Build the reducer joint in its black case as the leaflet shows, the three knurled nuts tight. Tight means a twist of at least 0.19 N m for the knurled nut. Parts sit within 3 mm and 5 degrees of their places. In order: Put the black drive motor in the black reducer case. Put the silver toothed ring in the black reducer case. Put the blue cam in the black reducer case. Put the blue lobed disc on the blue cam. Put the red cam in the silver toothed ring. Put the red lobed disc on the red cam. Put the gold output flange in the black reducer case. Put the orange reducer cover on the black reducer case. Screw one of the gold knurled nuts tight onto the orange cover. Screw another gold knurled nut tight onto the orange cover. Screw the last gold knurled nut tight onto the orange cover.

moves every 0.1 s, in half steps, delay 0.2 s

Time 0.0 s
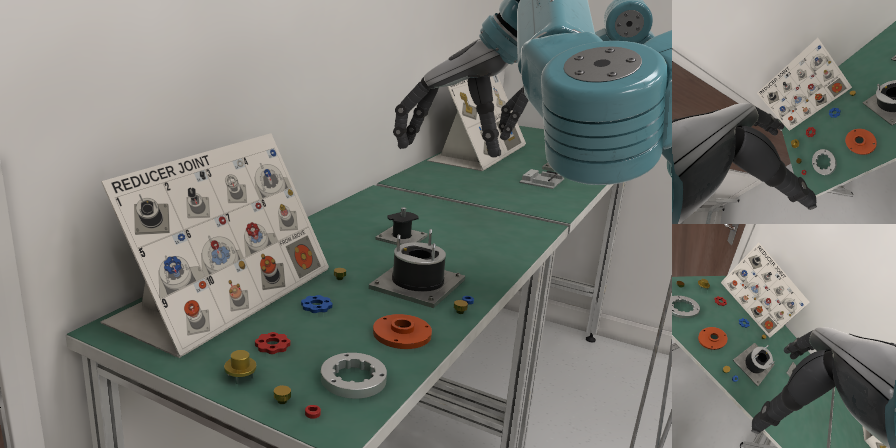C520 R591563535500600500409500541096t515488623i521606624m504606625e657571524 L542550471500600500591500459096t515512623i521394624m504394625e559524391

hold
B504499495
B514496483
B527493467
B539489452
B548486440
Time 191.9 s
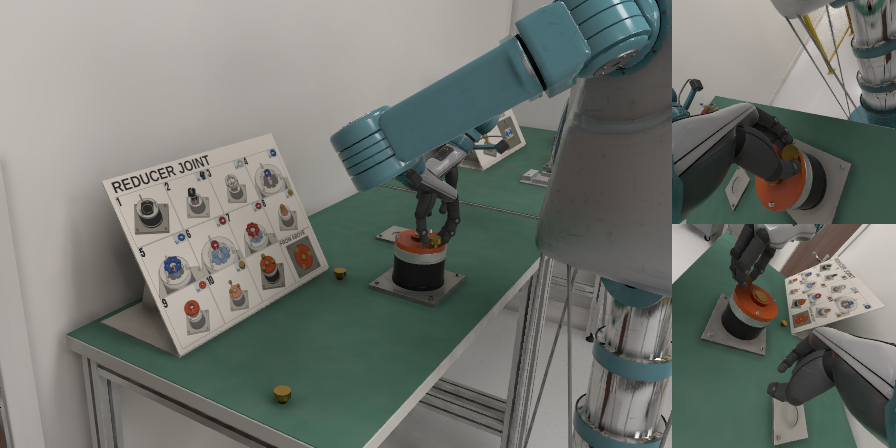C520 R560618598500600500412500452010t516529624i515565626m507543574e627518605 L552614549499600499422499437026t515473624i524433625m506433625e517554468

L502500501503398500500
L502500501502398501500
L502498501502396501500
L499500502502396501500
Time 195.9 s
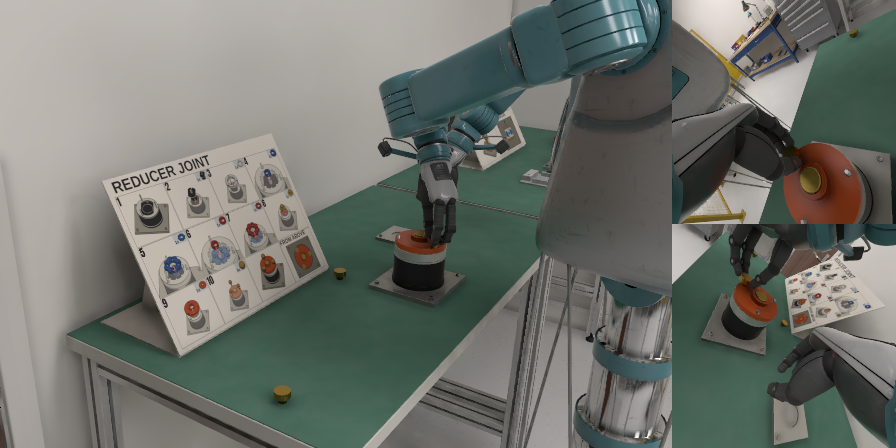C520 R560618598500600500412500452010t516529624i515565626m507543574e627518605 L553614549501600499472501596017t518470624i524438625m506438624e534545510

hold
Lt495486495i499505498
Lt498494498i500502499m500502499
Lt500501500i500499500m500499500
Lt500501500
Lt500501500i500498500m500498500
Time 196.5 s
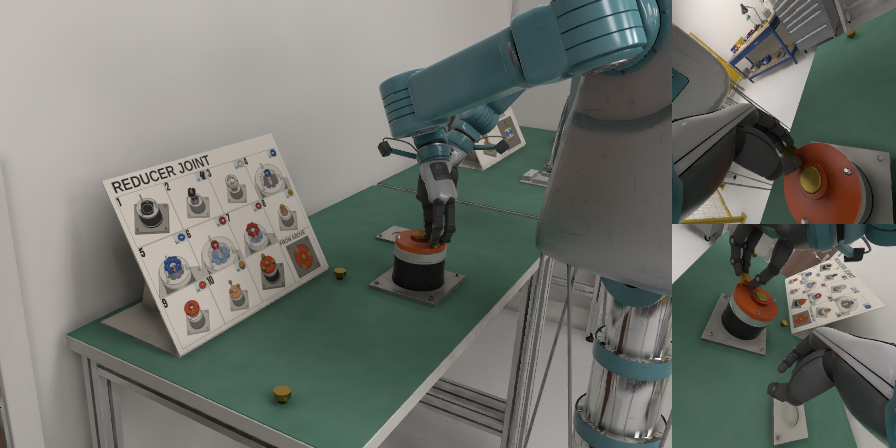C520 R560618598500600500412500452010t516529624i515565626m507543574e627518605 L553614549501600499472501596018t518470624i524437625m506438624e534545510

Lt500501500i500497500m500498500
Li500498500m500498500
hold
hold
L500502500502484501500t500501500
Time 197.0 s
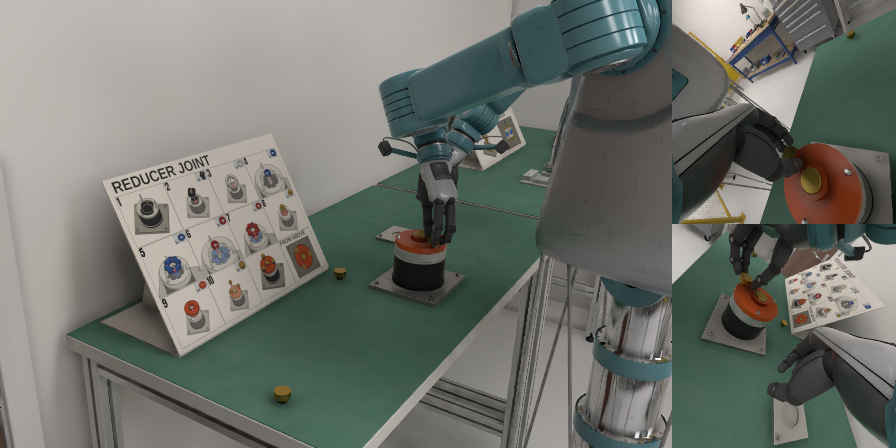C520 R560618598500600500412500452010t516529624i515565626m507543574e627518605 L552614549500600500472500596023t518472624i524434625m506435625e534545510

L500502500502464501500
L500500500500440500500
L500500500500420500500
L498500499500408500500t498501500m500499500e463516445
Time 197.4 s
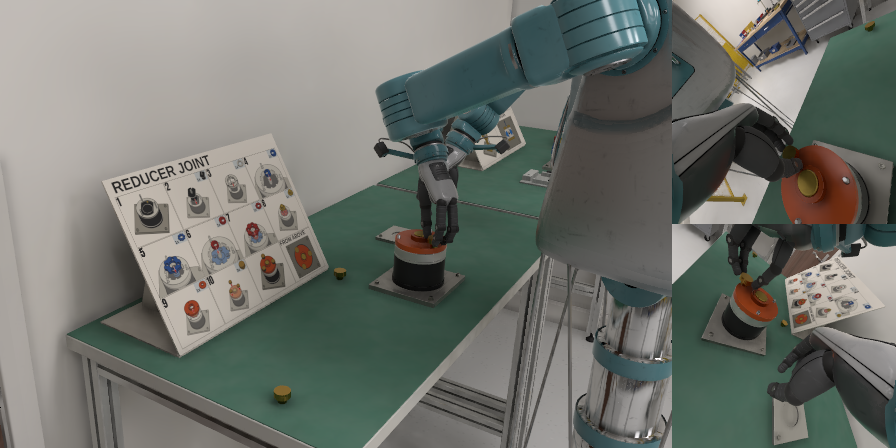C520 R560618598500600500412500452010t516529624i515565626m507543574e627518605 L553614549500600500450500586024t518473624i524434625m506435625e532547507

L500500497501404498500i500499501
L500500500501404498500t498500500m500498501
L500500500501406498500
L500500500500406500500t499500500e467514415
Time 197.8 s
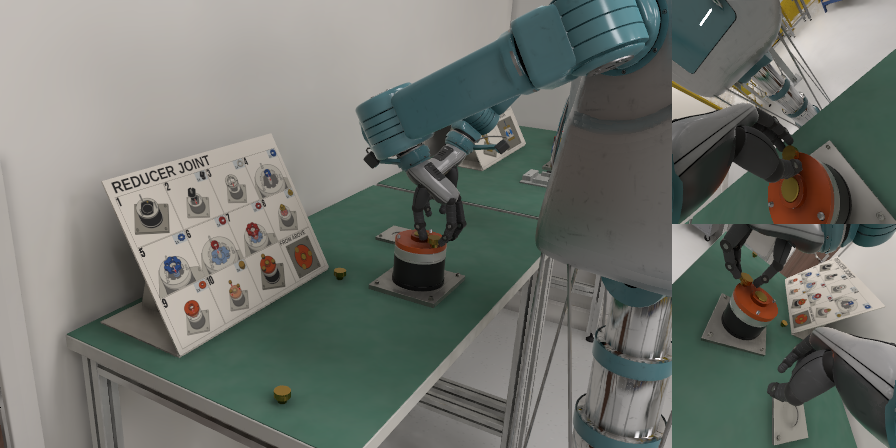C520 R560618598500600500412500452010t516529624i515565626m507543574e627518605 L552614549499600500406499535025t516474624i524433626m506434625e524551493

L501500498500406500500t499498500i500503500m500502500
L501500498501420498500t499495500i500506500m500505500
L500500500502440497500m500505500
L500500500501466498500t500499499i500502499m500501499
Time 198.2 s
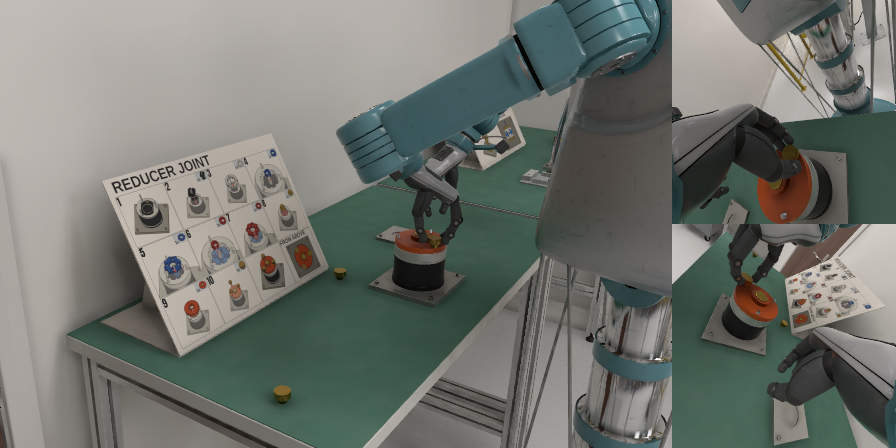C520 R560618598500600500412500452010t516529624i515565626m507543574e627518605 L552614549500600500406500465020t515471625i524436626m506436626e519554476

Lt501492498i499504498m500503498
L500500500500514500500t502485496i499507498m500506497
L500500500500536500500t503482495i499508498m500508497
L502500501500562500500t502484495i498509497
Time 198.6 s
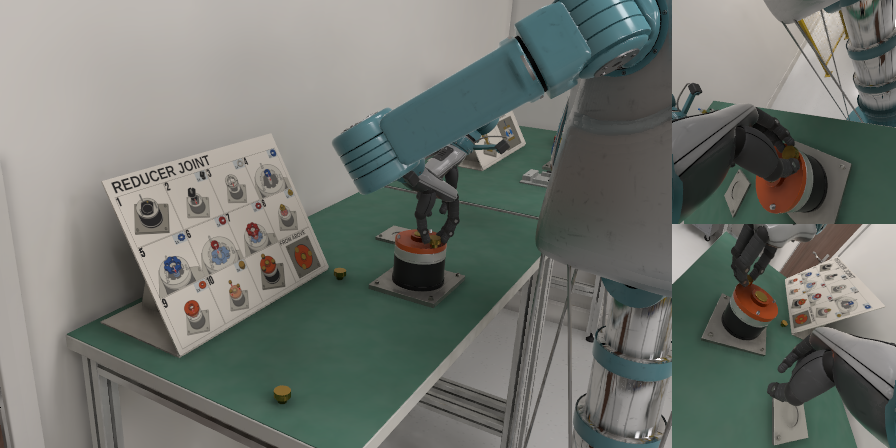C520 R560618598500600500412500452010t516529624i515565626m507543574e627518605 L552614549500600500407500463017t515469624i524437625m506436625e518554473

L502500501500582500500t501483495i498511497m500509497
L501500498500594500500m500507497
L501500498499596502500t497483494e528476588
L500500497499596502500
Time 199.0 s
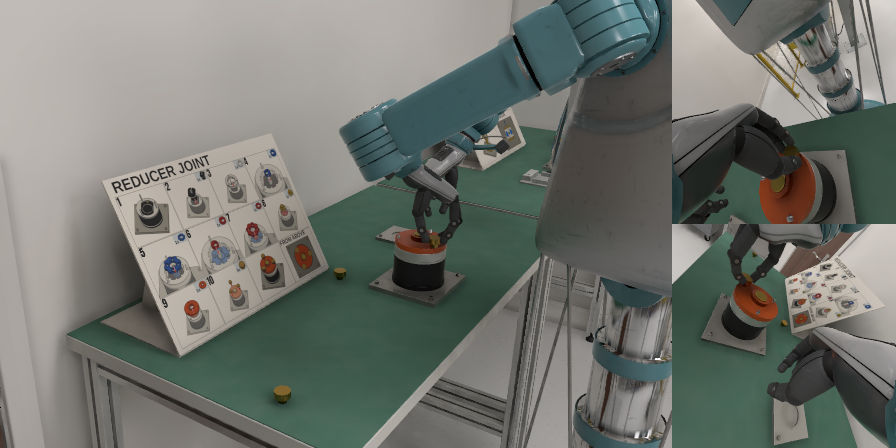C520 R560618598500600500412500452010t516529624i515565626m507543574e627518605 L552614549500600501401500513016t519469624i524437626m506438625e522552487

L500500500500596500500
L500500500500596500500t493484495i499509497
L500500500499594502500t491484495m500506498
L502500501500580503500
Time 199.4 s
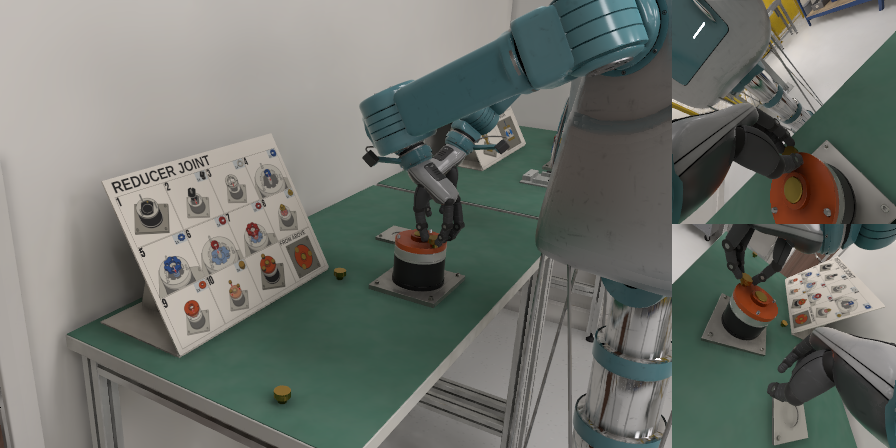C520 R560618598500600500412500452010t516529624i515565626m507543574e627518605 L552614549501600500432500574014t523468624i524439625m506438624e529548503

L505500503502562501500t489485494i499505498m500508497
L505500503500536500500
L508500503501516498500t488487495
hold
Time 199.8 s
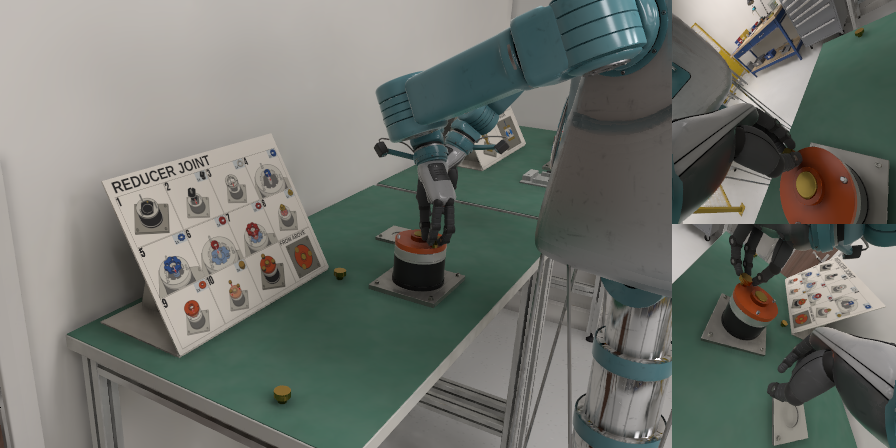C520 R560618598500600500412500452010t516529624i515565626m507543574e627518605 L551614548500600499471500596010t522465623i524443624m506437625e534546509

L509498504
Lt490490496i500502499m500507497
Lt495496499i500501500m500503499
Lt500501500i500499500m500499500
hold
